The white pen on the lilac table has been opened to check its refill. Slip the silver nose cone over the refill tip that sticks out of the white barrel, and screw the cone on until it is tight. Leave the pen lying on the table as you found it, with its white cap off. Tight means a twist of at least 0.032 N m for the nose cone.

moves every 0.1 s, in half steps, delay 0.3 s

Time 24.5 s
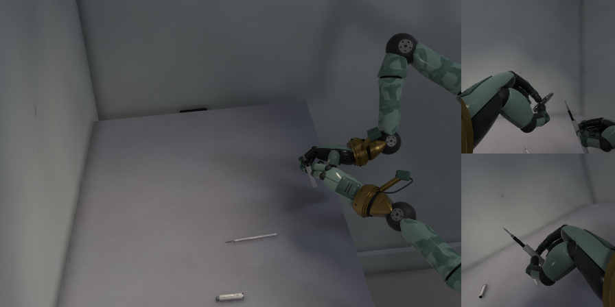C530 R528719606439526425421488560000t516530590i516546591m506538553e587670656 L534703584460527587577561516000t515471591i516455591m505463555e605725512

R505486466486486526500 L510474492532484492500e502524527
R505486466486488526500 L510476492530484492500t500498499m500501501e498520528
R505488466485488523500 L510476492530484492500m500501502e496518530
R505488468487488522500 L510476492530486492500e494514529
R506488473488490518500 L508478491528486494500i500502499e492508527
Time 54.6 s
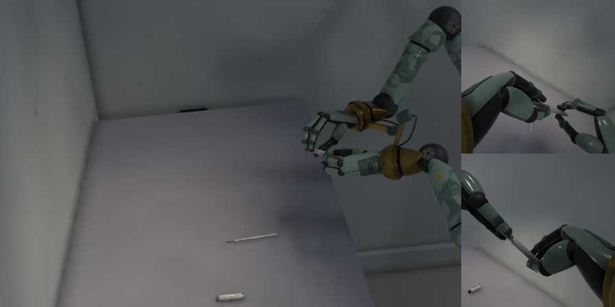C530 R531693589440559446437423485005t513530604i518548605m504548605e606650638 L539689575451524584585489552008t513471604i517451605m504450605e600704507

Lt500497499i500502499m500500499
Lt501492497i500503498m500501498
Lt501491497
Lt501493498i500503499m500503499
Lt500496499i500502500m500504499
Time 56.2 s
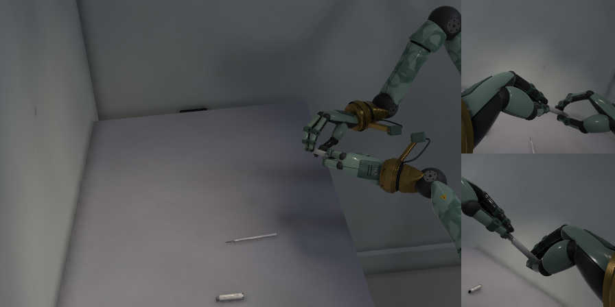C530 R531693589440559446437423485005t513530604i517548605m504548605e606650638 L540689575452524584584541536000t514468604i518456605m503454605e606711504

L504502503462520565500t498494498
L504500503462518565500i500502499e489464494
L504500503464518564500
L502498502464520564500e475442503
L502500502462520564500e469436510
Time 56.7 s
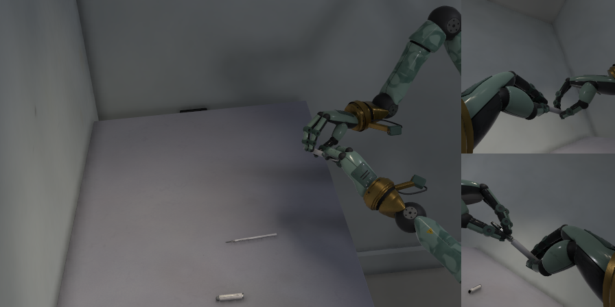C530 R531693589440559446437423485005t513530604i517548605m504548605e606650638 L540690575451525584544590499000t514467604i517457605m503454605e609719504

L504500501462518565500e468442518
L504500503462520565500e464442527
L504500503462520564500e466442536
L504500503462518564500e467446540
L504500503462518564500e470448545
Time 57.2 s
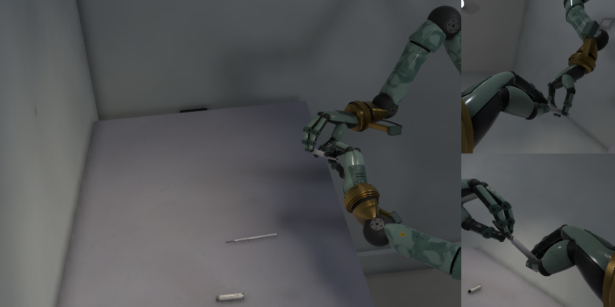C530 R531693589440559446437423485005t514530604i517548605m504548605e605649638 L539690575451524584481591463000t514467604i518457605m503454605e603704505

Rt501512496 L504500503460520563500e470448553
L503500505460520563500e474452558
L503500505462518564500e480456555
L504498503462518565500t497493498e487460550
L504498503462518565500e492462547
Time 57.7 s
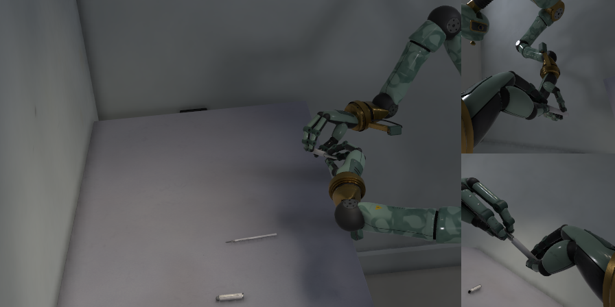C530 R531693589440559446438423485005t514530604i517548605m504548605e606649638 L539691575451524584428544446000t514467604i518457605m503454606e595688516

L504500503462518564500e499460543
L504500503462518564500e509454535
L505500503462518564500e516450530
L505500503462520564500e524448532
L504500503464520566500e532444533
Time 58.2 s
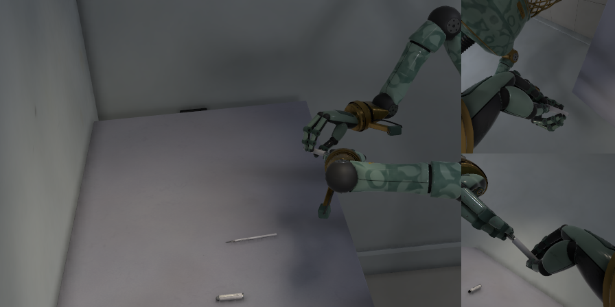C530 R531693590440559446437423485005t514530604i517548605m504548605e606650638 L538690575451524584414473458000t513467605i518457605m503454606e594675528

L504500503464518566500e539444537
L504500501462518564500e544448544
L504498501462518562500e543456550
L504500503469514551500e536468544
L502500500478510536500i500501500e523482536
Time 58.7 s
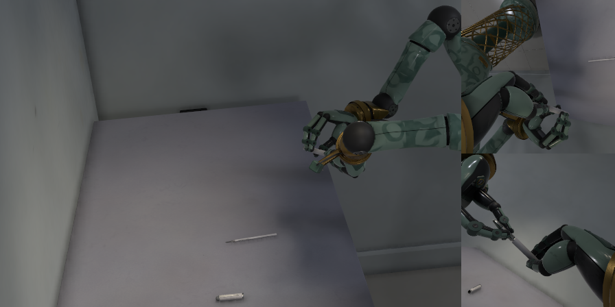C530 R531693590440559446437423485005t513530604i517548605m504548605e606649638 L538690575451524584445417492000t513467605i518457605m503453606e603658536

L502500500488506520500
hold
hold
hold
hold
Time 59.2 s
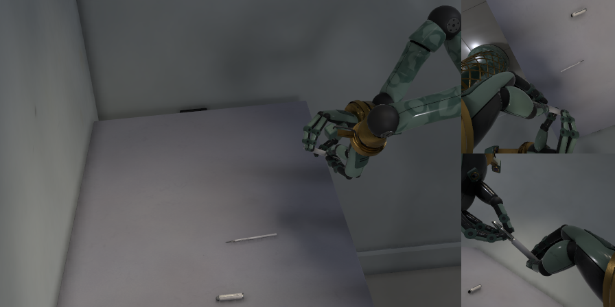C530 R531693590440559446438423485005t513530604i517547605m504548605e605649638 L539690575451525584484403519000t513467605i518456605m503453606e613650546

Rt501512496m500498500
Lt498497499i500501500m500503499
Lt500501500i500501500m500501500
Lt500502500i500498500m500499500
Lt500503500i500497500m500497500
Lt500503500i500495500m500496500
Lt500507500i500491500m500492499
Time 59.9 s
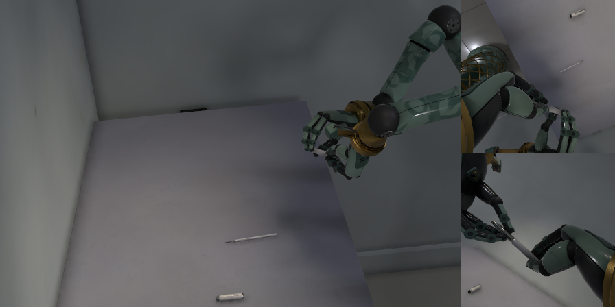C530 R531693590440559446438423485005t513530604i517548605m504549606e605649638 L539690575451525584484403519000t513467605i518456605m503453606e613650546

Lt500507500i500491500
hold
Lm500499500
Rm500497498
L502500498506496491500
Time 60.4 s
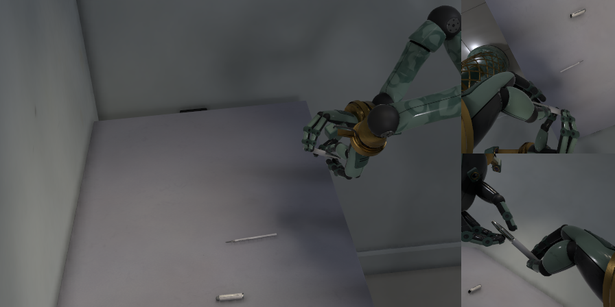C530 R531693590440559446437423485005t513530604i517548605m504549606e605649638 L539690575451525584484403519015t513474605i518448605m503446605e613650546

L502500498516492473500
L502500500531486451500
L502502500543480429500
L502502500548476418500
L504502499549476414500
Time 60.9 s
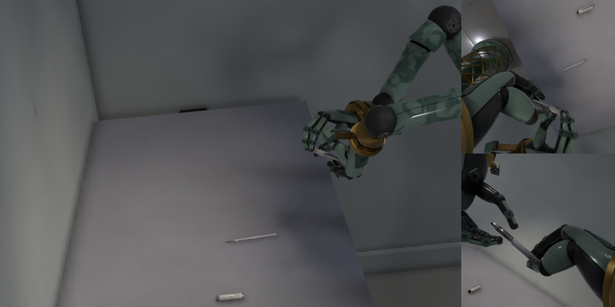C530 R531693590440559446438423485005t513530604i517548605m504548605e605649638 L539690575451525584474404513020t513477605i518445605m503444605e610651545

L506502499551476415500
L508502502551474415500
L508502502551474415500
L508502502551476415500
L508502502551476415500
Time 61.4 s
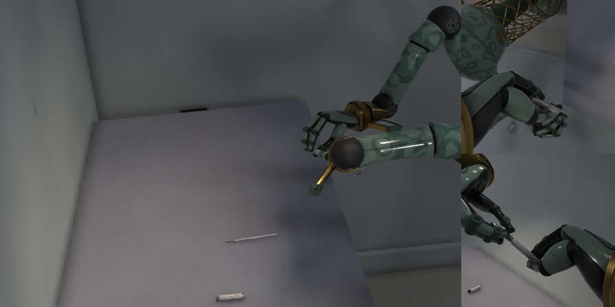C530 R531693590440559446437423485005t513530604i517548605m504548605e606649638 L538690575451525584418454466020t513477605i518445605m503444605e595667538

L505500503551474415500e507508465
L505500503551474415500
L508498502551476415500
L506498501548476416500
L504500503548476416500
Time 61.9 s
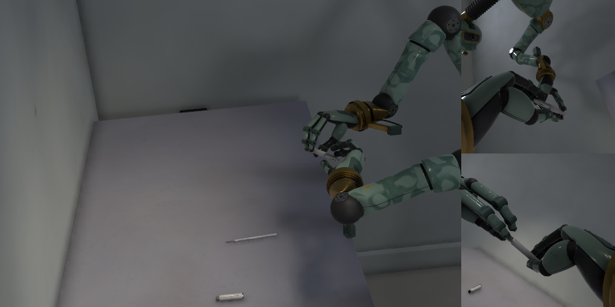C530 R531693590440559446437423485005t513530604i517548605m504548605e606649638 L539690575451524584430547446020t513477605i518445605m503444605e594673529

L504500503551476415500
L504498503551476415500
L504498503548476416500
L504498503548476416500
L504498503549476414500
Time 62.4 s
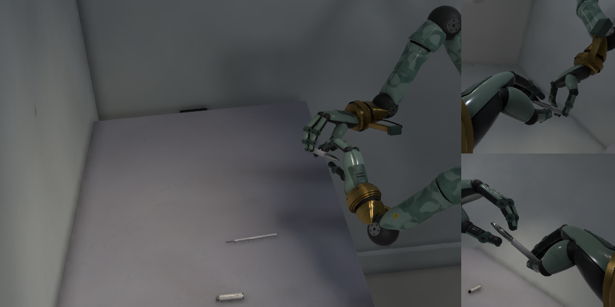C530 R531693589440559446437423485005t513530604i517548605m504548605e606649638 L539690575451524584506597476020t513477605i518445605m503444605e600669521

L502498502549476414500
L502500502549474414500
L502500500549474414500
L502498500544478426500
L502498502535482442500
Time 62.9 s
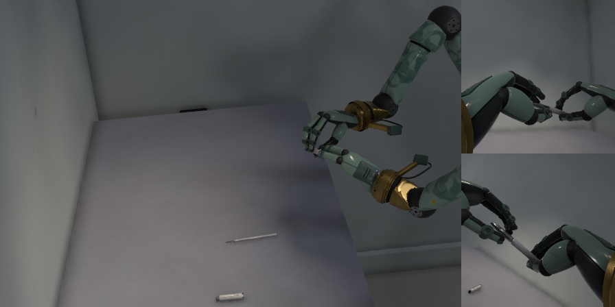C530 R531693589440559446438423485005t513530604i517548605m504548605e605649638 L539690575452524584576559527020t513477605i518445605m503445605e610661519

L502498500520488463500
L502498500507496485500
L500500500
hold
Lt500494500i500505500m500505500
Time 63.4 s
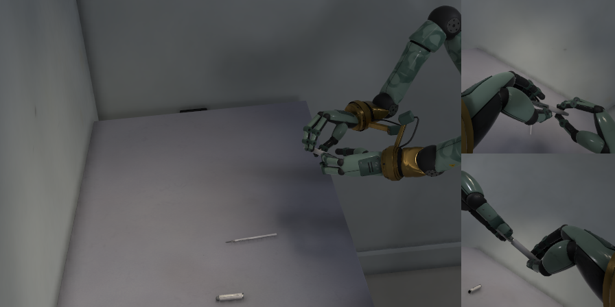C530 R531693590440559446438423485005t513530604i517548605m504548605e605650638 L540690576451524584585491552020t513477605i518445605m503445605e620651525

hold
Lt500494500i500505500m500505500
Lt500494500i500505500m500505500
Lt500495500i500505500m500505500
Lt499495500i500506500m500506500
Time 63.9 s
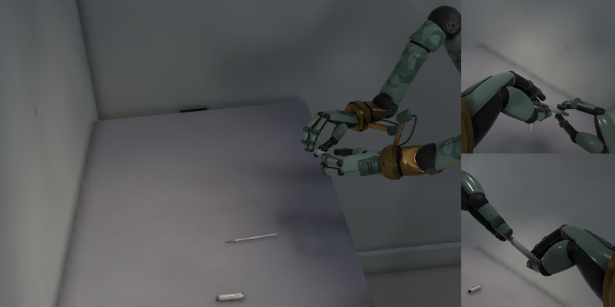C530 R531693590440559446437423485005t513530604i517548605m504548605e605649638 L539690576452524584585490552013t513473605i518448605m503448605e620651525

Li500506500m500502500
Lt500496499i500502499m500501499
Lt501492497i499503498m501502498
Rt503512496i500491496 Lt501491496i499503497m501504497
Lt500491497i500502498m501507498
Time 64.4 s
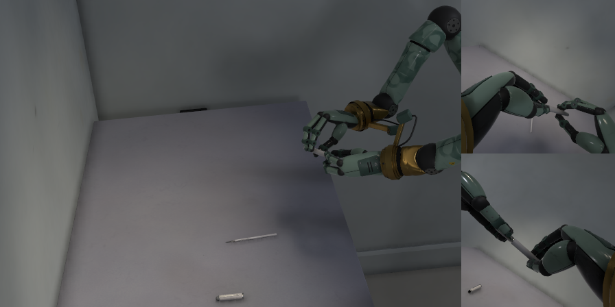C530 R531693590440559446437423485005t513530604i517548605m504548605e605649638 L539690576451524584585490552002t513468605i518455606m503453606e620651525

Lt499493498i500500499
Lm500506498
hold
hold
hold
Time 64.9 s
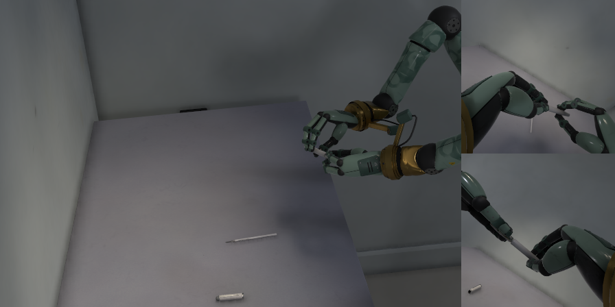C530 R531693590440559446437423485005t513530604i517547605m504548605e605649638 L539690576451524584585490552000t514465604i518458604m504452606e620651525

hold
L502500498
L500500498i500501500m501507497
Rt500505498i500497499m500498499
Rt499500500i501500500m500499500 Lt498494498
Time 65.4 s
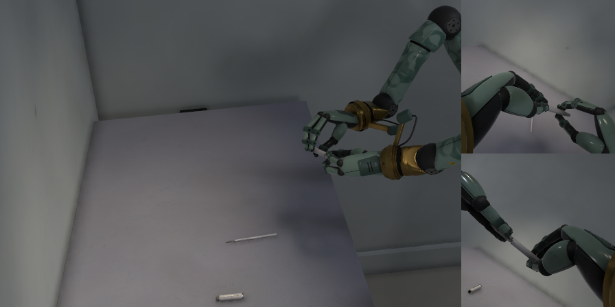C530 R531693590440559446437423485004t513530604i517547605m504548605e605649638 L539690576451524584585490552000t514465604i517457605m503452606e620651525

Rt499493503i501505502m500498502
Rt499490502i500509501m500508501
Rt499489501i500510501m500510501
hold
Rt500496500
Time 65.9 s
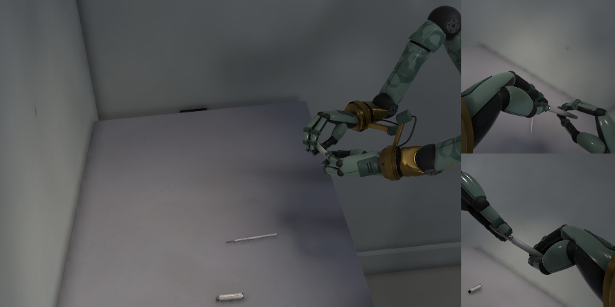C530 R531693590440559446437423485000t513534603i518545604m504545604e605650638 L539690575452524584585490552000t514465604i518458605m504452607e619651524

hold
hold
hold
R506496501507508504500 Lt498495499
R510492500517514506500
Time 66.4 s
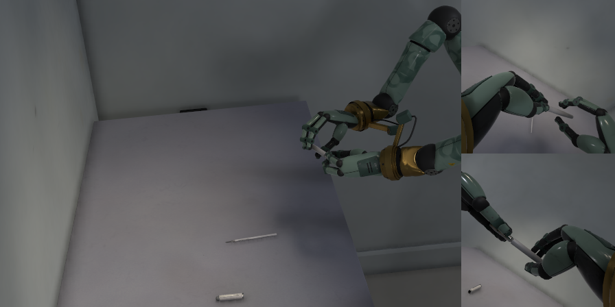C530 R531693590440559446437423485019t513524604i518555605m504555605e605649638 L539690575451524584585490552000t514465605i518458605m504452607e619651524

R515490499519518506500
R512492501519518506500e534494454
R510492502519516506500e525498468
R508494502515514505500e516498481 L502500502
R505498503507508504500
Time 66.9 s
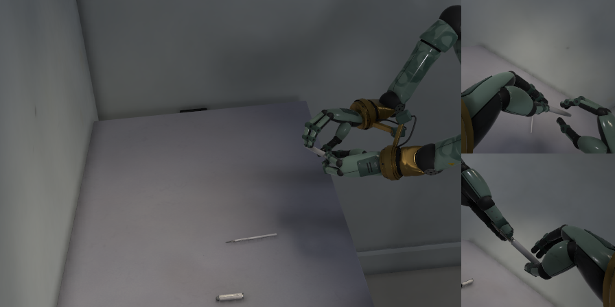C530 R532692590434562457439423484019t513523604i518555605m504555605e611647631 L539690575451524584585490552000t514466605i518458605m504452607e619651524

R504500503
hold
R502498502500500500500
Rt500504500i500496500m500495500
R504500503t500505500i500495500
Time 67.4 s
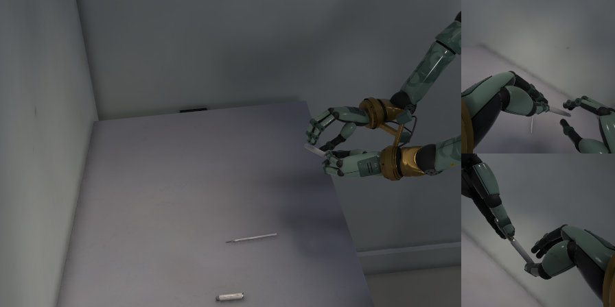C530 R534691590428563471440422481019t513523604i518555605m504555605e616646626 L539690575452524584585490552000t514466605i518458605m504452607e619652525

Ri500495500m500495500
Rt500504500i500495500m500494500
Rt500504500i500495500m500495500 Lt497494497m500507497
Rt500504500i500495500m500494500
Rt500504500i500494500m500495500
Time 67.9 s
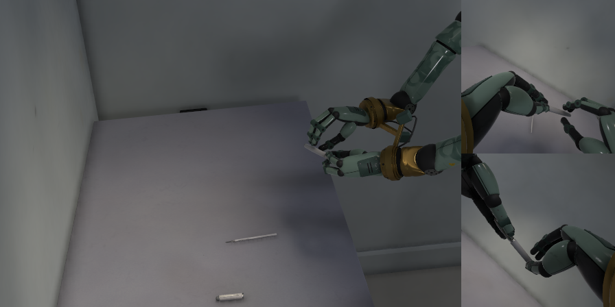C530 R534691590428563471440422481010t513527604i518551605m504550605e617646626 L539690575452524584585490552000t514466605i518458605m504452607e619651524

Rt500504500i500495500
Rt500504500
R500502502496496499500t500504500
R498506502491492496500t500504499i499495499m500498499
R496508501485488495500t501509497i499493497m500497498
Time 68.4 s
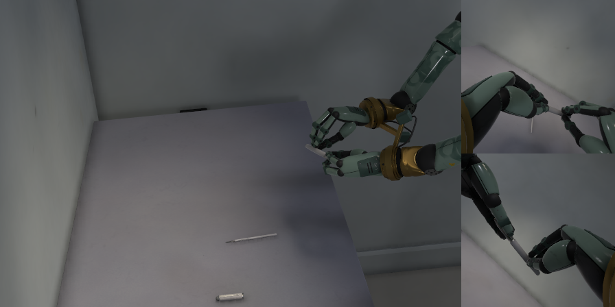C530 R534691590428563471440422481000t513533604i518544606m504543606e617646626 L539690575451524584585490552000t513466604i518458605m503452607e619652524

R494508501482486496500t501511496i499492497m500496498
R494510501483486494500t501512496i499492497 Lt498493498
R496508501485486495500t501510496
R498506500488490498500t501505498i499495498m500499499 Lm501508497
R498504500492492498500t501502499i500497499 Lt499492497
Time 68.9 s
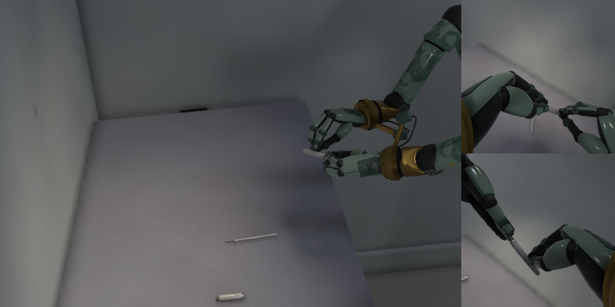C530 R532692590433562459439423484000t512535604i518542605m504541605e610648633 L539690575451524584585490552000t513466605i518458605m503452606e619651525

R500502498t501504499i500496499
hold
R504500501498500500500i499494498m500497500 Lt499491497m500508496
Ri499497499m500499500
Rt501504499i500498499
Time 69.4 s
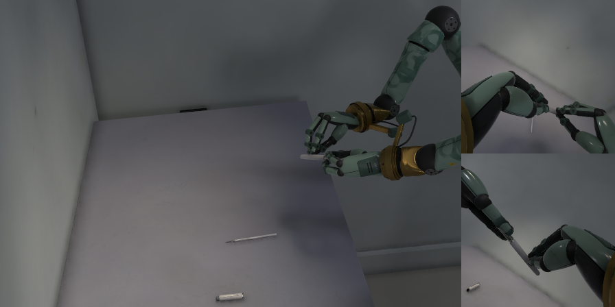C530 R531694589439559448438423485000t512535604i518542606m503541605e605650640 L539690575451524584585490552000t513467605i518458605m504452607e620651525

Rt501503499m500501500
R504500503493494496500t501500499i500502500m500504500
R505498505485488495500t501493500i500510501m500511501
R506498509483486494500t501489500i500512500m500514500
R506498509483486494500t501489500i500516501m500512500
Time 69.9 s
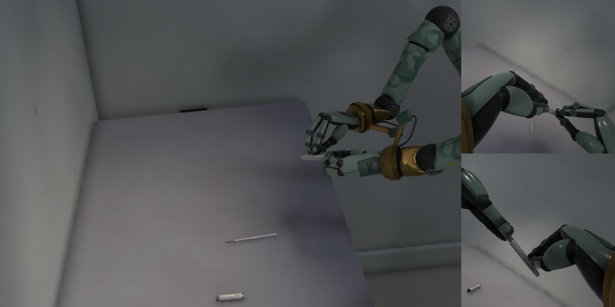C530 R531694589439559447438423486000t512534605i518541605m503541605e604650640 L539690575451524584585490552000t513466605i518458605m503452606e620651525

Rt501490500i500510500
Rt500496500
Rt500499500
hold
hold
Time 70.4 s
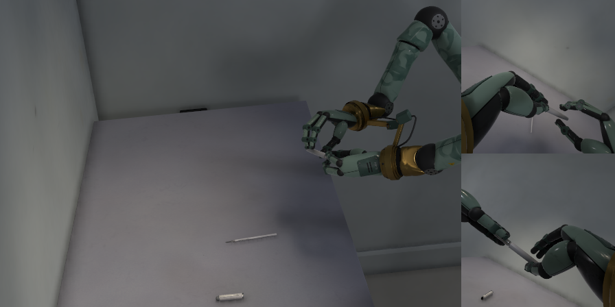C530 R532693591448554434435425489020t513523604i518556606m503556605e601654650 L539690576452524584585490552000t514465605i518458605m503453606e620651525

R502500502
hold
Rt500499500i500502500 Lt497492498
Rt500493501i499510501m500493495
Rt500481501i498521501m501484481
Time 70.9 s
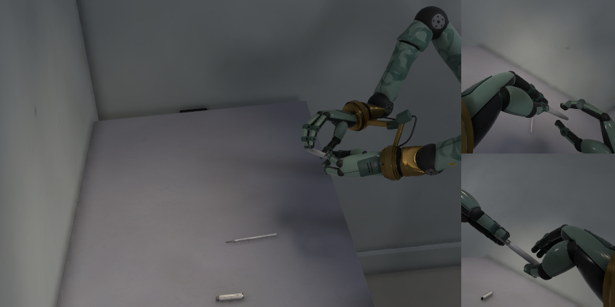C530 R533693590448554434435425489022t513522604i518557606m503557605e601654650 L539690575452524584585490552000t514465605i518458605m503453606e620651524

Rt500473500i496527499m502482469
Rt500475498i496522497m501489467
Rm501496476
Rm500498490
Rm500499495
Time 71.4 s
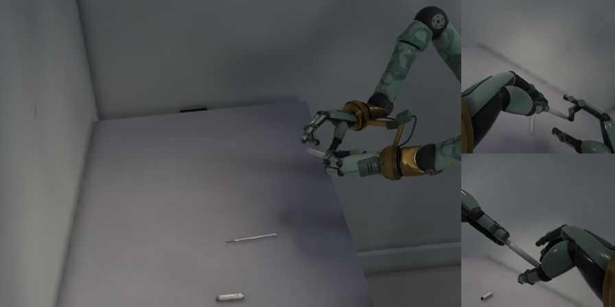C530 R532693590448554434435425489047t512500606i515581606m504539581e601654650 L539690575452524584585490552000t513465605i518458605m503453606e620651524

Lt497493497
hold
hold
hold
R502500498i500499500
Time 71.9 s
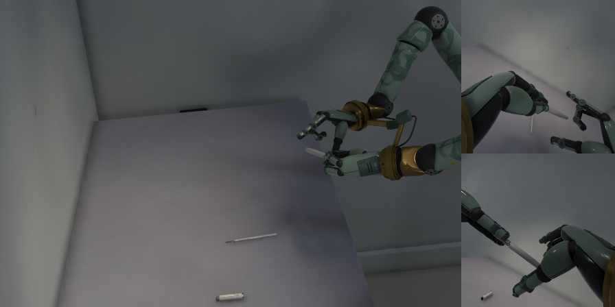C530 R532693590448554434435425489059t512490603i513587605m505536563e601654650 L539690575452524584585490552000t513465605i518458605m503453606e620651524

R500504492508510502500t501507501i500493499
R499506485518520502500t501511497i500488492
R499508485520524502500t500513493i500489490
R499508487518520504500t500512487i500490487
R500504492510512502500t500511489i501490493
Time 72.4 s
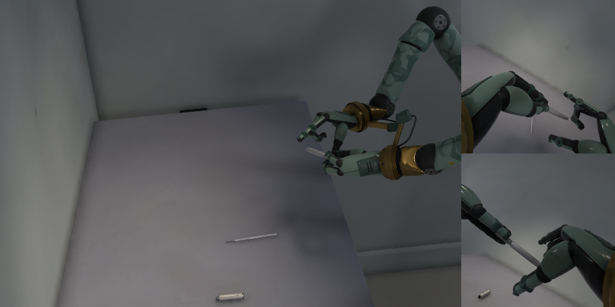C530 R532694590444556439435425489052t513494604i513581605m505536563e601653648 L539690576451524584585490552000t513465605i518458605m503453606e620651525

Rt500511493i501490496
Rt500510497i501491499
Rt501511499i501489500
Rt501510500i500495500
Rt501507500i500495500
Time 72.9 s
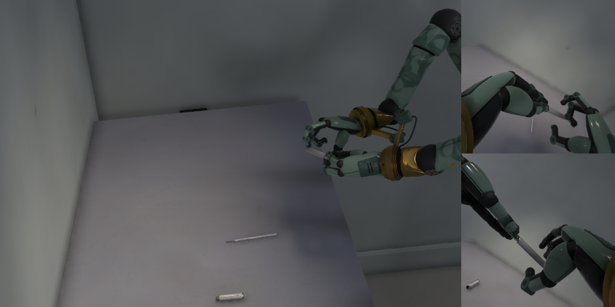C530 R531695587437561452435425490024t513513591i514563592m505536563e606650635 L539690575451524584585490552000t513465605i518458605m503453606e620651525

Rt500505500i500497500
Rt500494499i501496499
Rt500497500i500498500
Rt500501500
Rt500503500
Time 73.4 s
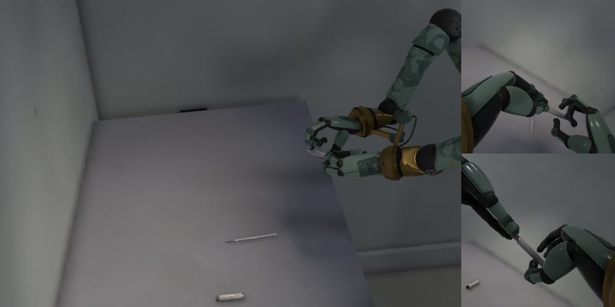C530 R531695587437561452435425490008t514525591i514555592m505536562e606650635 L539690575452524584585490552000t513465605i518458605m503453606e620651524

Rt500504500
Rt500501499i500497499
Rt500502500i500496500
Rt501504500i501495500
Ri501495500
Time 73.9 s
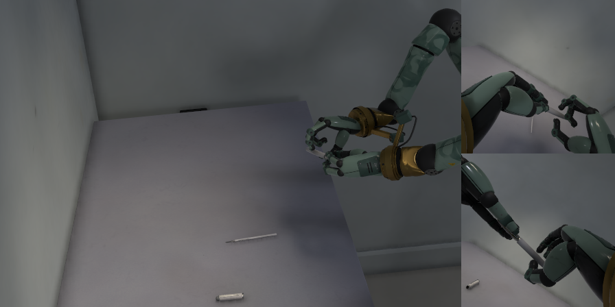C530 R531695587437561452435425490008t514524591i515554592m505536562e606650635 L539690575451524584585490552000t513465605i518458605m503453606e620651524

Rt500503500i501495500
Rt500502500i501495500
Rt500499499i500499499
Rt500502498i500497497m500500499
Rt501505497i501495496m500500497
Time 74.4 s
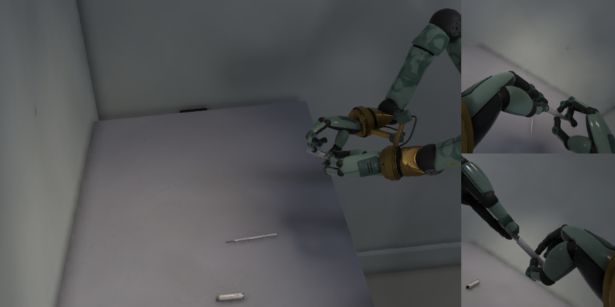C530 R531695587437561452435425490001t515528591i516548592m505536562e606650635 L539690575452524584585490552000t513465605i518458605m503453606e620651524

Rt501506497
R500500502500496502500t501507497i501494497m500500497
R498500500500492502500m500500497
R498500500500492502500
R498500502500492502500m500500497
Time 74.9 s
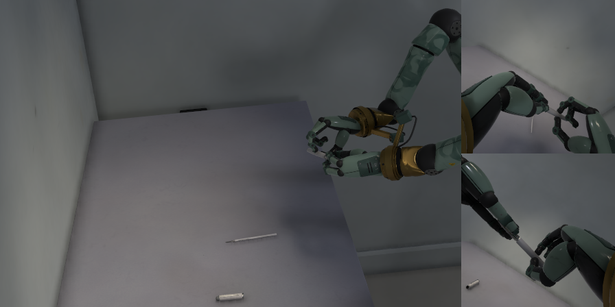C530 R531695587437561452435425489001t515528590i516546591m505536560e606650635 L539690575451524584585490552000t513465605i518458605m503453606e620651524

R500500500500494502500
hold
Rm500500498
hold
L502500500500500502500
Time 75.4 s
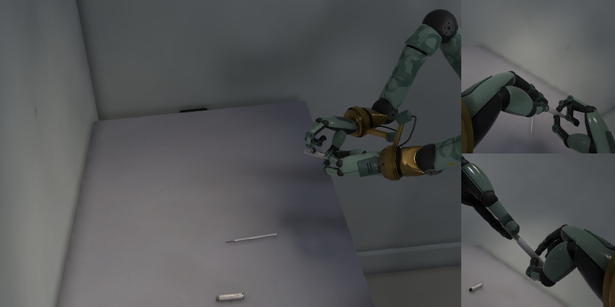C530 R530695587439560448437424485001t515528590i516546591m505536556e603651638 L539690575451524584585490552000t513465605i518458605m503453606e620651525

Ri501494497m500501499 L504500503493504513500
R502500502 L504500503484508529500
L504500501474514546500
L504502501465518558500
L504502501464520564500e461538480
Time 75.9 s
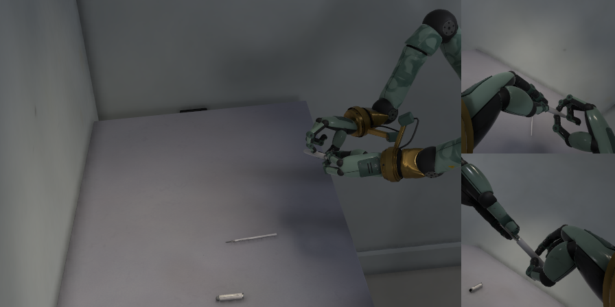C530 R530695587439560448437424485001t515528590i516546591m505537554e603651638 L539690575451524584586498550000t513465605i518458605m503453606e619652524

L504500501464520566500
L505500503464520566500
L504502503464520564500
L504504501462520564500
L504502501462520565500
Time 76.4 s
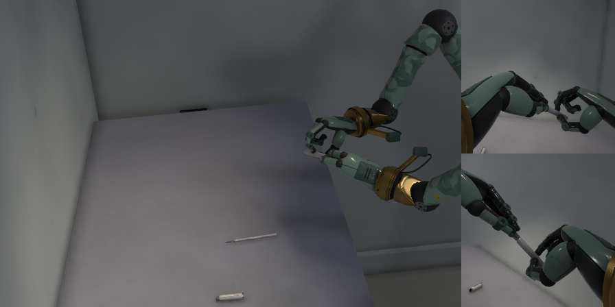C530 R530695587439560448437424485001t515528590i516546591m505537553e603651638 L539690575452524584576560526000t513465605i518458605m503453606e611661518

L504502503462520565500
L504502503462520564500
L504502501462520564500
L502502500462520564500
L502502502464520564500
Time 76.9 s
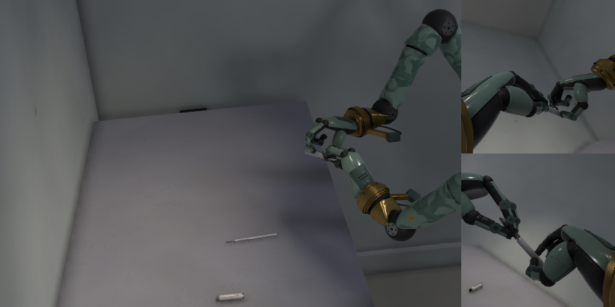C530 R530695587439560448437424485001t515528590i516546591m505537553e603651638 L540691575452525584526596486000t513465605i518458605m503453606e603668518

L502500502464520564500
L502500500462520564500
L502500500462518564500
L502500500464518564500
L502500500464520564500
